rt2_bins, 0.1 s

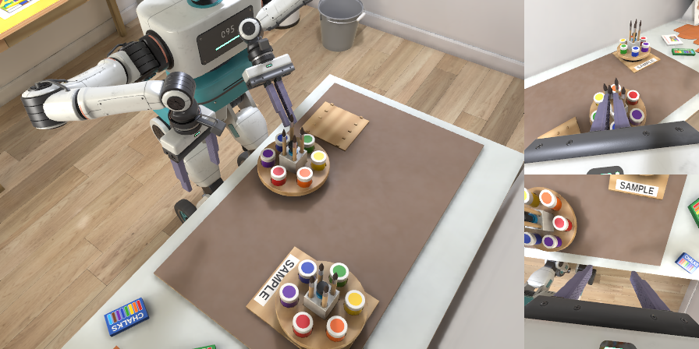R 390 -320 961, 0 0 -100, 14 -99 0, 90. L 421 -42 951, 75 -23 -61, -28 -96 1, 9. Base. Camera 1004 -636 1790, -47 39 -79, 70 72 -6

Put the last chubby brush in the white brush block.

0 128 128 128 128 128 128 75 128 128 121 128 128 128 254 128 128 128
